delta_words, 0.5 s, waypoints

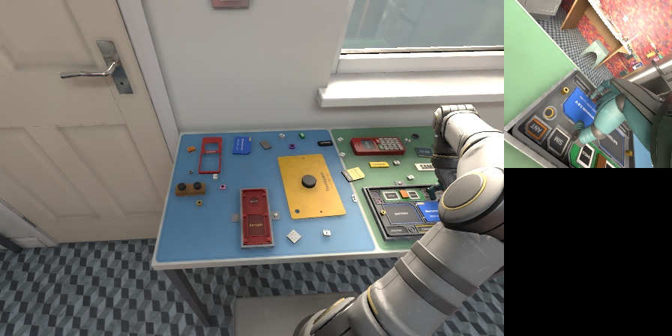R 450 511 323, 0 100 0, 6 0 -100, 33, tips 13 9 91, 13 71 93, 6 38 52. Base. Head -3 48. Camera 1326, 0 74 67, 100 0 0

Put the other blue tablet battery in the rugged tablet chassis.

R left 44 up 29 away 22 ccw 7 tipright 1 open 3t501496502i500501501m500499508 E499500
